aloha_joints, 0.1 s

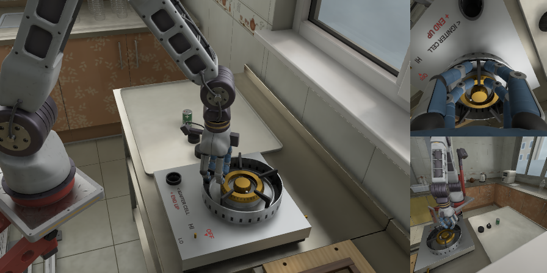R joints 49 21 124 2 33 -74, 593 -334 123, 4 -1 -100, 92 40 3, 19, tips 18 -18 146, 18 18 146, -18 17 146, -18 -16 146. Torso joints 378. Base. Camera 11 -777 775, 62 52 -59, 65 -76 3
[0.849, 0.372, 2.157, 0.034, 0.580, -1.287, 0.15, 0.018, -0.018, 0.146, 0.018, 0.018, 0.146, -0.018, 0.017, 0.146, -0.018, -0.016, 0.146, 0.378, 0.000, 0.000, 0.000]

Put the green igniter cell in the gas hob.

[0.850, 0.373, 2.157, 0.034, 0.579, -1.287, 0.20, 0.018, -0.020, 0.147, 0.018, 0.020, 0.147, -0.018, 0.020, 0.146, -0.018, -0.021, 0.146, 0.378, 0.000, 0.000, 0.000]
